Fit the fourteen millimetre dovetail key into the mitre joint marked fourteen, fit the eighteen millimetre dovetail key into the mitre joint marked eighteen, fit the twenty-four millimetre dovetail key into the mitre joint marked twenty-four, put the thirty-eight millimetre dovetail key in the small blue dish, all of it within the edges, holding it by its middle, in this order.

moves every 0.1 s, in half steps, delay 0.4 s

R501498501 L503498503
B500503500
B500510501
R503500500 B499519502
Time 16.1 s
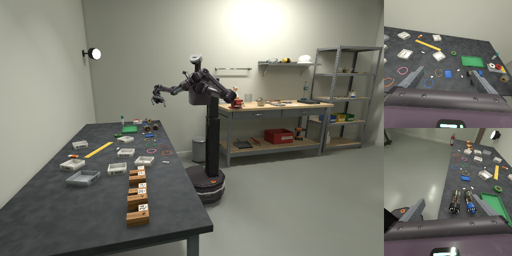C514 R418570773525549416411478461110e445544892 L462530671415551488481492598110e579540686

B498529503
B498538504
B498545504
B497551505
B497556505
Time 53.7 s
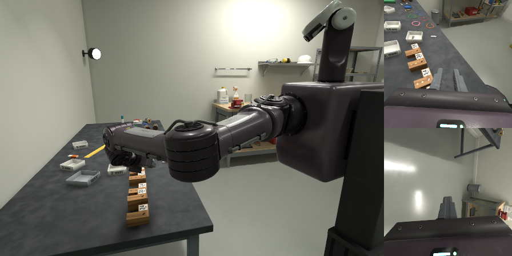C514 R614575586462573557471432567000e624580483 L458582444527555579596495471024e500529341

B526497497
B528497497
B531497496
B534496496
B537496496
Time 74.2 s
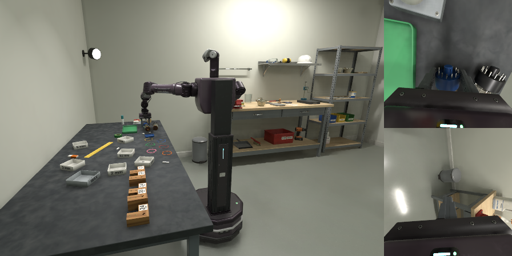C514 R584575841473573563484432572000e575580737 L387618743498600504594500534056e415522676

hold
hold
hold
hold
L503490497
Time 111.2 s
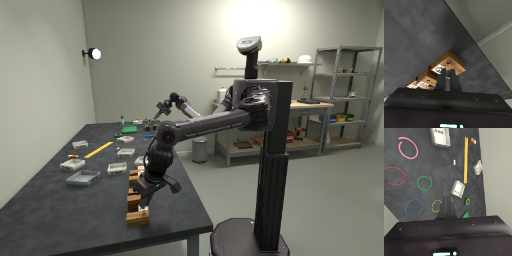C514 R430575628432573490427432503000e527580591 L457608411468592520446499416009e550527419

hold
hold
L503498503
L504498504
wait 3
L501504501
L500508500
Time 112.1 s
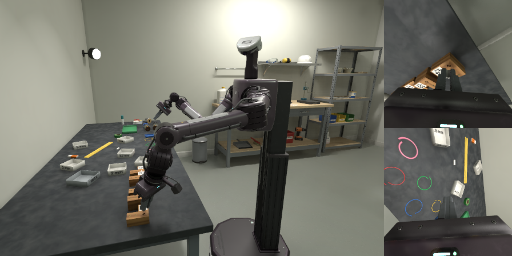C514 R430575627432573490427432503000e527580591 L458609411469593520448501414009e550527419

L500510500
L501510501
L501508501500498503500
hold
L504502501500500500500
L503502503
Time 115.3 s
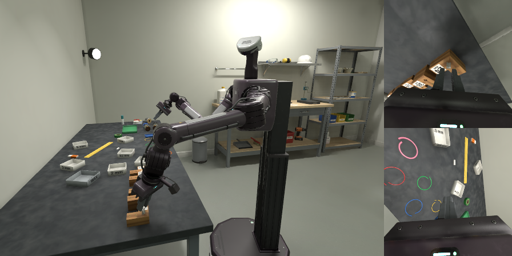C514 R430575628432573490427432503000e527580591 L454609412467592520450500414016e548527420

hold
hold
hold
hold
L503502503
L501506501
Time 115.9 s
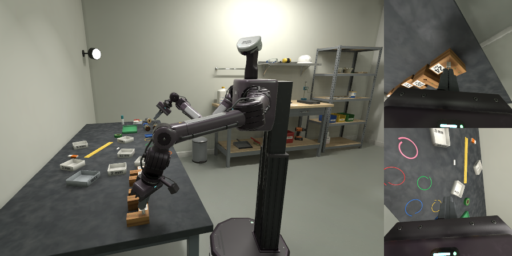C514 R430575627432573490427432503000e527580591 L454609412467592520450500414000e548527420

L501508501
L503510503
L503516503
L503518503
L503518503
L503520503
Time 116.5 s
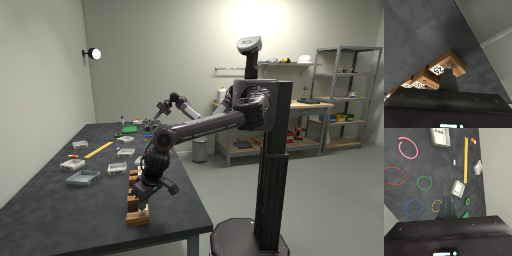C514 R430575628432573490427432503000e527580591 L454611412467592520450500414000e547528420

L503524503499500499500
L503528503
L503528503
L503526503
L504528501
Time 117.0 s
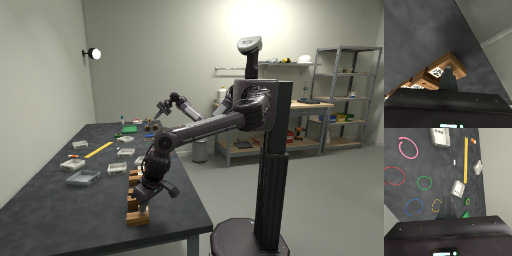C514 R430575628432573490427432503000e527580592 L454613412466592519450500414000e547529420

hold
hold
hold
L503504506496508501500
L503482511494516506500
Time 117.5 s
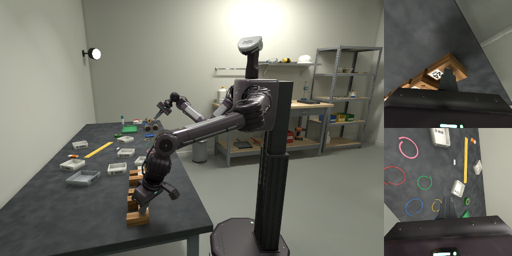C514 R430575628432573490427432503000e527580592 L454614412466592519450499413000e546529420

L503468523490524510500
L506464534486530511524
L508466551486532511500
L505474562486534511500
L503480565484534510500
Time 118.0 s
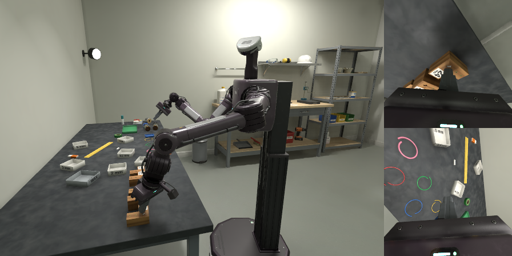C514 R429575627432573490427432503000e527580592 L454612414465592519441494420000e550528419

L503486565484532510500
L504488566484532510500
L505490568484534510500
L505490568484534510500
L505492568483532508500
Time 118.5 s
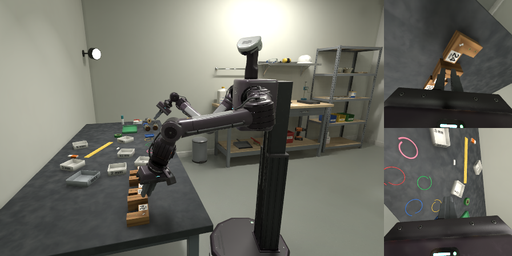C514 R430575628432573490427432503000e527580591 L455606430461590517421476444024e556526417

L505494568483532508500e486494503
L505496568484534510500e484496504
L505496568482534510500e480498506
L505496568482532510500
L503496568483532508500
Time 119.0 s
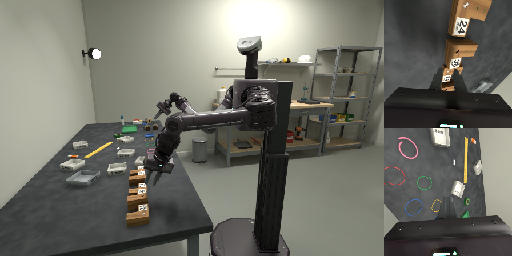C514 R430575628432573490427432503000e527580591 L456604448458590516410463476024e556526417

L505498568483532508500
L505498568482532510500
L504500566482532510500
L504500566482532507500
L505500568482532507500
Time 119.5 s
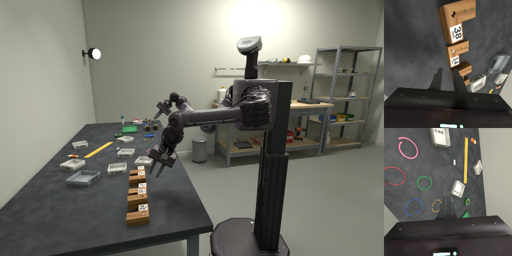C514 R430575628432573490427432503000e527580591 L457603466455588514412454511024e551526419

L504500569480532508500e453494521
L505502568480532508500
L504502566480532508500
L507504566480532508500
L505504568480532508500
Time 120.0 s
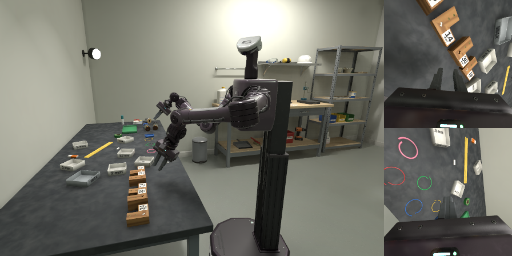C514 R430575628432573490427432503000e527580591 L458604484453587513425452546024e541526423

L504506566479530507500
L504506566479530507500
L504506566479530507500e446494548
L505506565480530506500e449494551
L505508565479532507500e452494556
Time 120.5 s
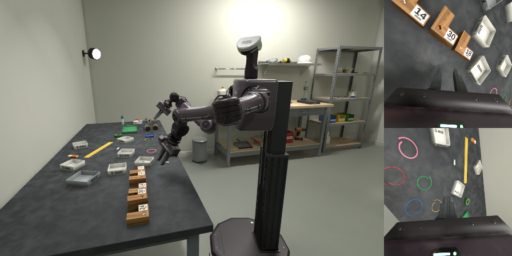C514 R430575628432573490427432503000e528580591 L458605503450586511447459574024e528526432

L505510565479532507500e454502556
L504508566479530507500e456500563
L505514565479530507500
L504518561479530507500
L505518551477530506500
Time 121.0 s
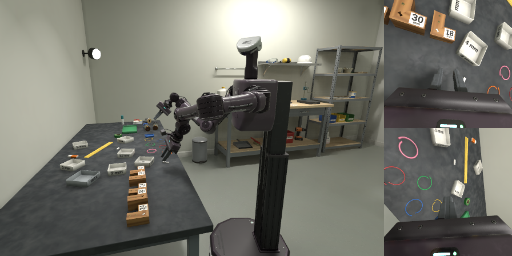C514 R430575628432573490427432503000e527580591 L459608521447584509474474593024e515525446

L505518540479530507500
L504518527483524506500
L503516514489516503500
L501508504493508501500
hold
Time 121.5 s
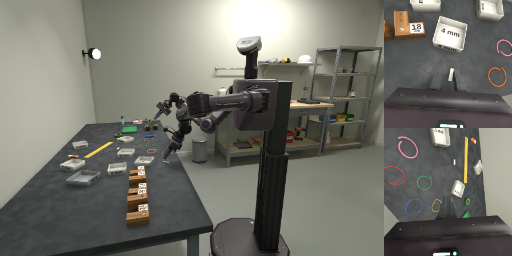C514 R430575628432573490427432503000e528580591 L460613536444583507503494600024e507525462

hold
hold
hold
hold
L503500497
L501500496
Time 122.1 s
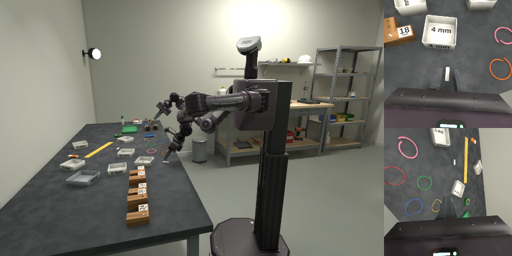C514 R430575628432573490427432503000e528580591 L460615538444582506511500599024e505526465

hold
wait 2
L497508500501500501495
L493518501
L493522501
L494522503
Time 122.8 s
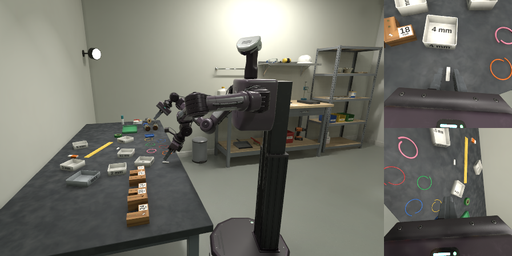C514 R430575628432573490427432503000e527580591 L460615538444582506511500599024e506526465

L499516501
L500508500
hold
hold
L503498500499502501481
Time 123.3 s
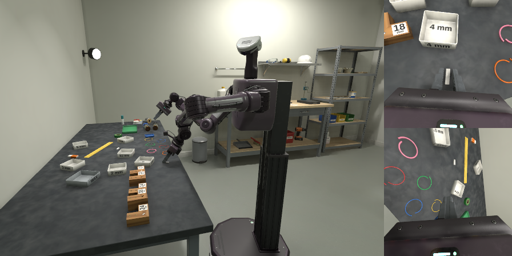C514 R430575628432573490427432503000e528580591 L458621538443582507511499599019e505529466

hold
L503498500500500500500
hold
hold
hold
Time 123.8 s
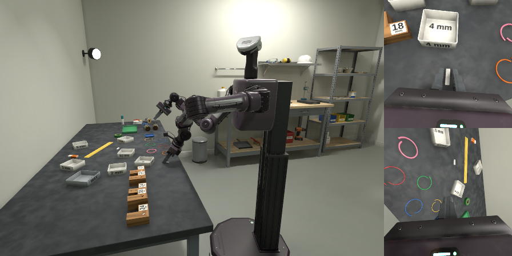C514 R430575628432573490427432503000e528580591 L458621538443582507512500599019e505529466

hold
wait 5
L501486499500502500500
L500472500500504500500
L496458501500506500500
L490448499500508500500e503468489
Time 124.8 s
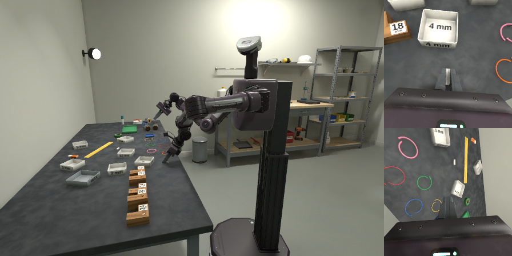C514 R430575628432573490427432503000e527580591 L458621538443582507511500599009e505529466

L479436498500510500500e504462487
L466428500501510499500e504464487
L456428501501510499500e504464493
L452434500500510500500
L453446501500510500500
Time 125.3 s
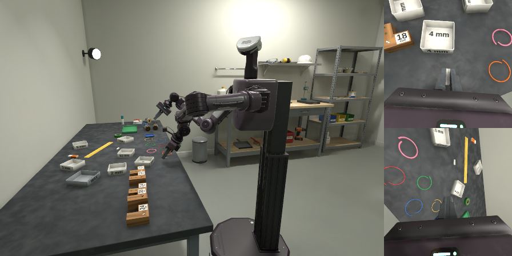C514 R430575628432573490427432503000e527580591 L456611538444582510517500599009e506522463

L459456501500508500500
L470468501501506501500
L480478500500506503500
L490490499
L499496499
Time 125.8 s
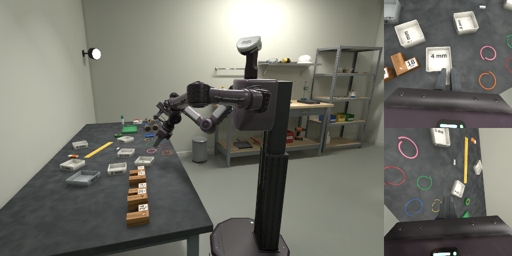C514 R430575628432573490427432503000e527580591 L443594539446582515526500597009e507514462

hold
hold
B502498497
B507494487
B514487472
B521480458
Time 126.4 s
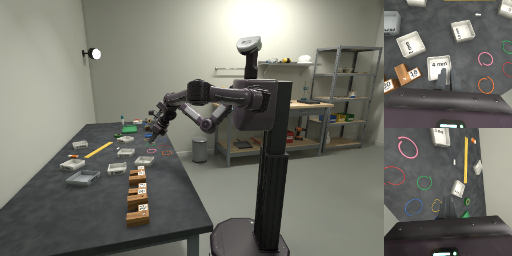C514 R430575628432573490427432503000e527580591 L439591539445582517529500596009e508513462

L496502510499500499500 B527473447
B531468438
B534465431
B535464428
B535464428
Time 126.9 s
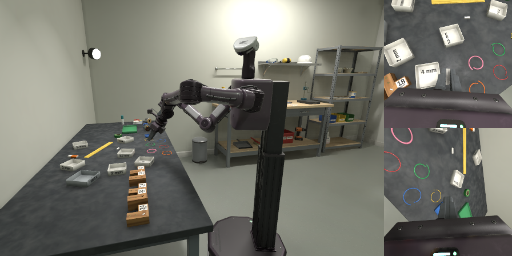C514 R432575649431573497427432510000e525580608 L432591560447582523539499592009e489513482

L506496497 B533466431
B530469437
B526473446
B521479458
B515486471
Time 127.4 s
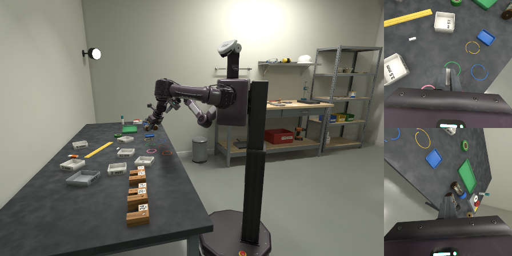C514 R448575710433573515433432529000e527580644 L424591624455582535561500579009e459513532

B508493485
hold
hold
hold
hold
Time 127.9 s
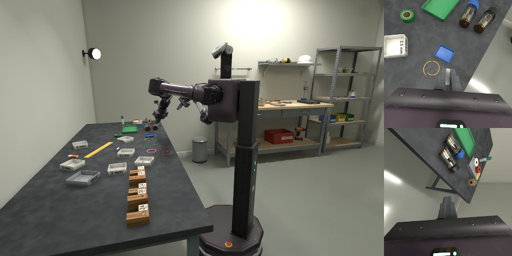C514 R466576745436573526439432540000e531579663 L429591664461582542574500568009e449513562

hold
hold
hold
hold
L490502504500508500500
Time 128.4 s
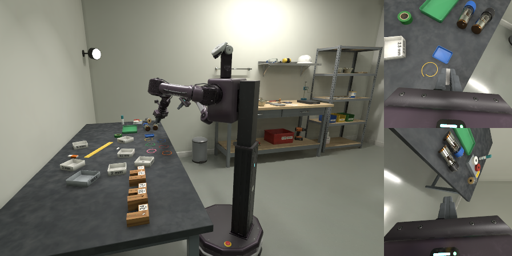C514 R466575744436573526439432540000e532580663 L429590663462582543574500568009e449513562

L477510514500518500500
L465520524499528499500
L455530531499534499500
L446542539500536500500
L442552541503538500500
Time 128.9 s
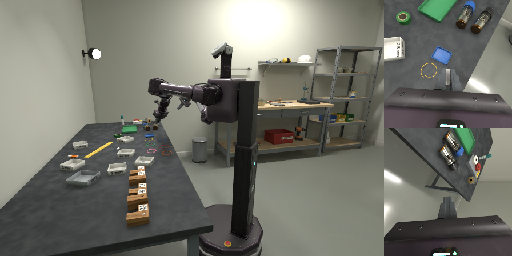C514 R466575744436573526439432540000e532580663 L427591664463582544577500564009e449514562

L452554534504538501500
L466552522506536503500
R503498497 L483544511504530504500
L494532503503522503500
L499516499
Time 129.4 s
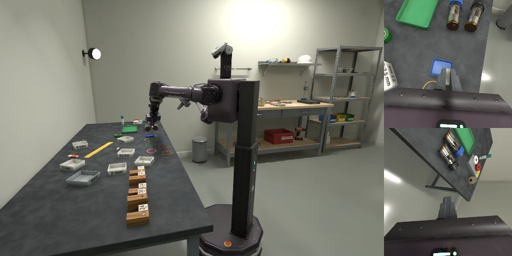C514 R466575745436573526439432540000e532580663 L413603674480583553593499536009e450522570

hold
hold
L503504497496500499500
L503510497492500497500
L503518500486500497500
